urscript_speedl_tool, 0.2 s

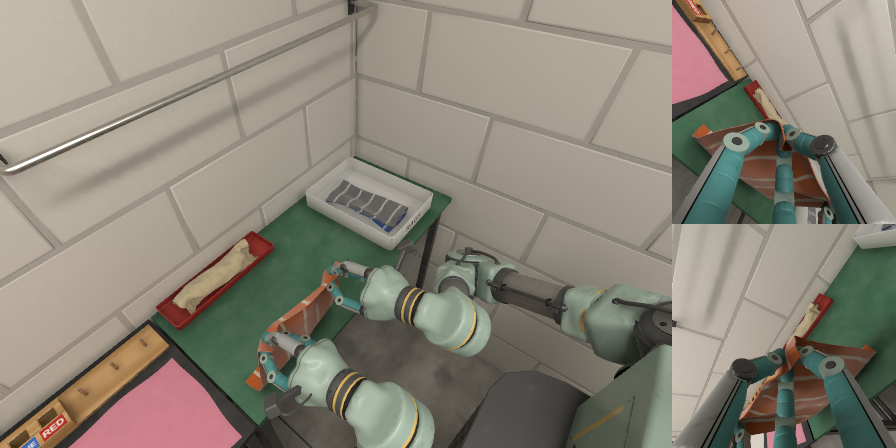R -18 547 403, -76 26 59, 21 97 -16, 1, tips 0 -3 148, 8 7 148, -8 8 148. L -123 549 271, -76 26 60, -21 -96 16, 0, tips 0 3 148, 8 -7 148, -9 -5 148. Base. Camera 1625, -2 72 70, 100 3 0

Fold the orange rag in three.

speedl(in_tool([0.002, -0.005, -0.003, 0.00, 0.00, 0.00]), a=5) # right
rq_move(226) # right
set_thumb([0.000, 0.000, 0.000]) # right
set_index([0.000, 0.000, 0.000]) # right
set_middle([0.000, 0.000, 0.000]) # right
speedl(in_tool([0.002, -0.001, -0.006, 0.00, 0.00, 0.00]), a=5) # left
rq_move(224) # left
set_thumb([0.000, 0.000, 0.000]) # left
set_index([0.000, 0.000, 0.000]) # left
set_middle([0.000, 0.000, 0.000]) # left
set_base([0.000, 0.000, 0.00])
